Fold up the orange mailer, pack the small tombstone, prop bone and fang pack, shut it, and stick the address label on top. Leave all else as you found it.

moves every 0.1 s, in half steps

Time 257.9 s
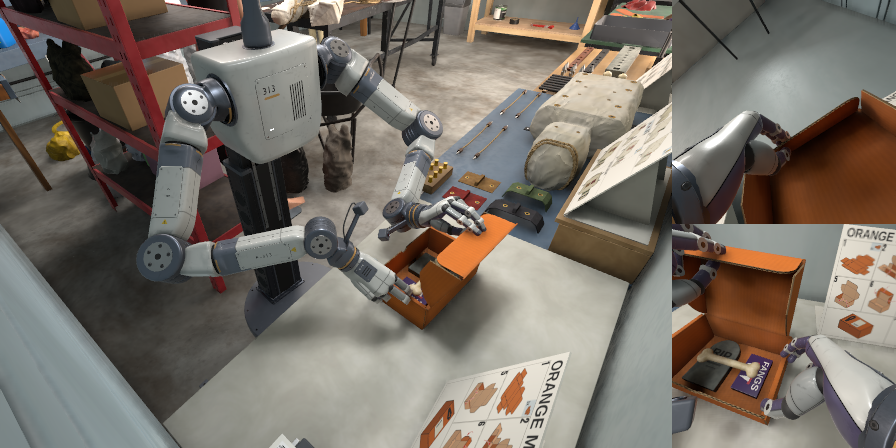C540 R524671396535586537569502428073t523504624i525592625m506592625r490541565l479539558e408638388 L570643406569517430488599512004t516450620i525431629m507430630r490458556l478458551e561637518

L495484505505500505500t499514502i498494497m499496497r500501502l500501501
L490470510516500517500t499528503i498486496m499484496r500501504l501502505
L485460515526502525500t499534503i499483496m499482496r500501507l500501504e526472525
L481458516530502528500t500527502i499484497m499482497l501502504e527468521
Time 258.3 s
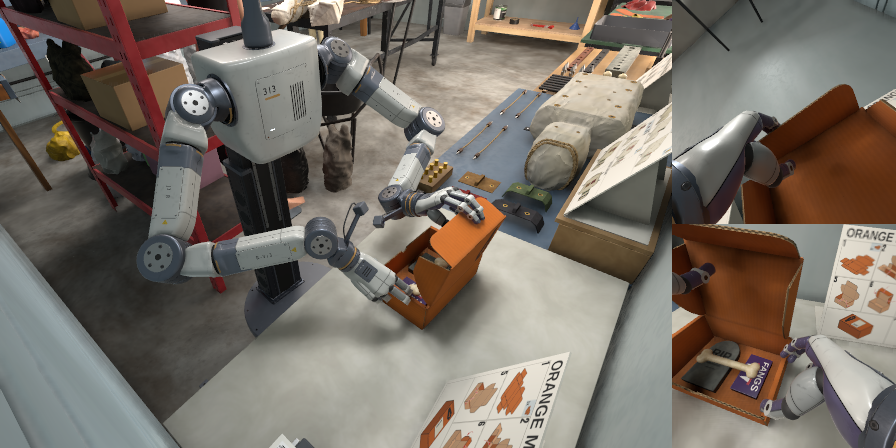C540 R525671396536586537569502428073t523503624i525591625m506592625r490541565l479539558e407638388 L567638408567530432478595521044t515476624i523418625m506417625r490460560l478460554e564635521

L481458516530502528500i500495500m500496500r500501504l500501504e525466513
L481460514531502530500t500506500i500501501m500503501r500500503l501501504
L486458509531504530500t500503500i501504501l500500503
L490462502529504531500r500500502
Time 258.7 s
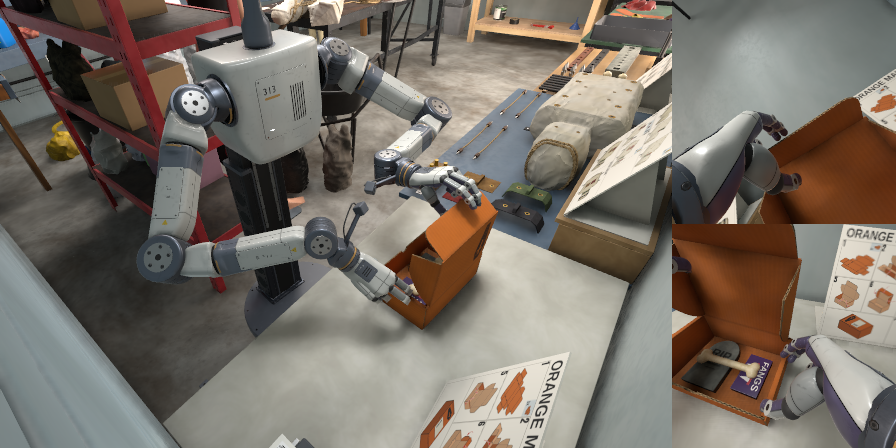C540 R525671396536586537569502428073t523503624i525591625m506592625r490541565l479539558e407638388 L562630412557556440461583540062t515491625i523413625m506413625r490460565l479461559e568628523

L493464495529504531500r500500501
L496466493529502531500e517456472
L498466488527504531500e514452469
L500466488527504533500e511452467
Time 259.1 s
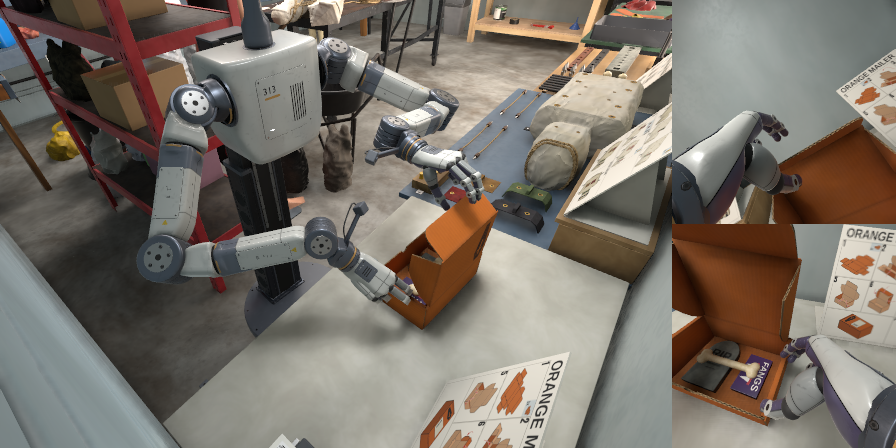C540 R525671396536586537569502428073t523503624i525591625m506592625r490541565l479539558e408638388 L560623412542577451446564555063t515492625i524414625m506414625r490460566l479461560e571620518

L501470485527504533500
L503474483527502533500
L508482478527502533500
L511486475527502533500
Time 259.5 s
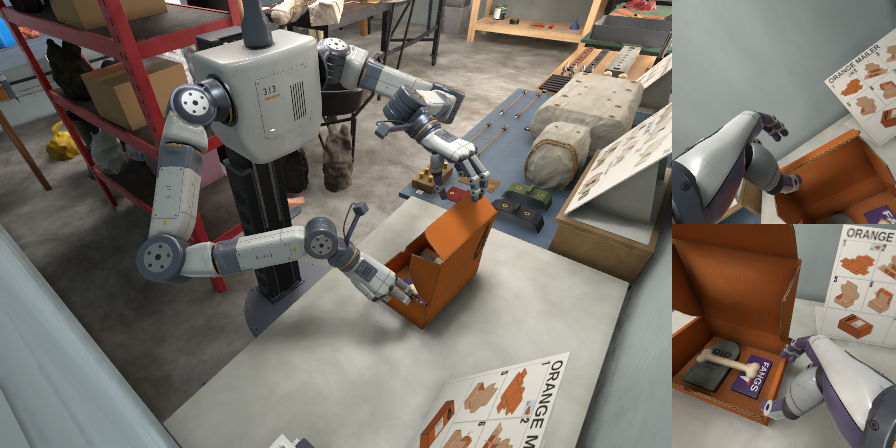C540 R525671396536586537569502428073t523503624i525591625m506592625r490541565l479539558e408638388 L559618410521592466435539565063t515492625i524414625m506414625r490460566l479461560e572612511

L513490475527502533500
L513492473527502533500
L510494478522502526500
L507498486
